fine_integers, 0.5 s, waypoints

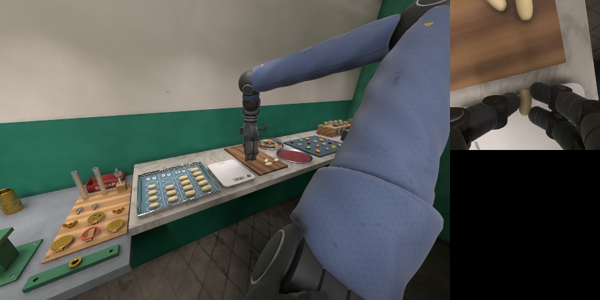R 390 -723 85, 0 -1 -100, -69 73 -1, 9, tips 0 -17 177, 15 14 178, -15 15 178. Base. Head -56 22. Camera 103 -83 407, 52 -77 -38, -83 -56 0
38967,-72266,8450,11551,-29127,156,919,0,-1703,17662,1517,1429,17789,-1517,1502,17819,0,0,0,-9801,3878

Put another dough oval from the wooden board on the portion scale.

45349,-65641,5470,12614,-28739,39,0,0,-1425,17590,1517,1242,17758,-1517,1248,17745,-5,-3,1,-9794,3882
